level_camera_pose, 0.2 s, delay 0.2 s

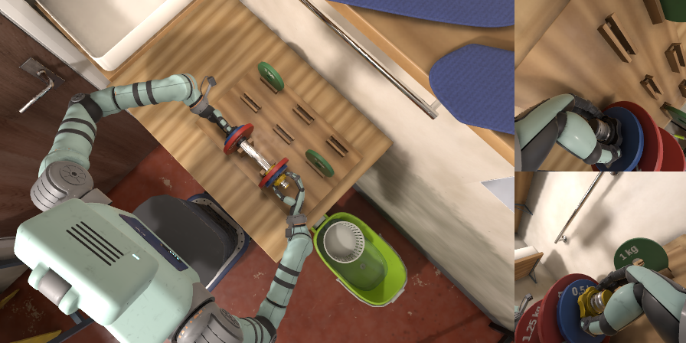R 64 983 111, -70 0 71, 71 -10 70, 42, tips 12 12 104, 18 67 105, 3 67 105. L -98 983 273, 70 0 -71, -6 -100 -7, 42, tips 13 -12 104, 18 -67 105, 4 -67 105. Base. Camera 1067, -1 99 14, 100 1 0
R516746278430500571571490570042t500500500i500500500m500500500 L476746318570500429494400493042t500500500i500500500m500500500 B500500500

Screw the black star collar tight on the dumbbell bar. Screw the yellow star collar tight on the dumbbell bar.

R516745278429500570568526569025t504538487i499473493m500486497 L476746318570500429468411468025t502462487i499525494m500515497
